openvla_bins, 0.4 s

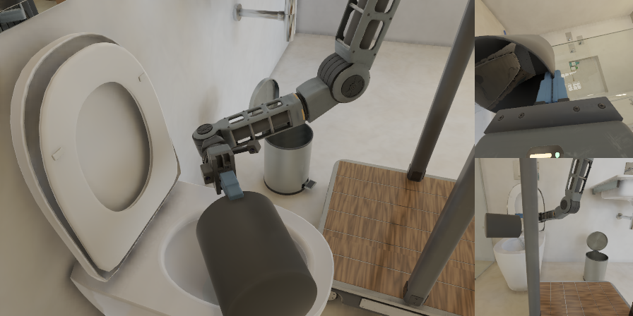R -4 76 722, 29 53 -80, -9 -82 -57, 6. Camera 1145, -5 -75 -66

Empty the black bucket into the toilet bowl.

126 125 134 118 130 126 0
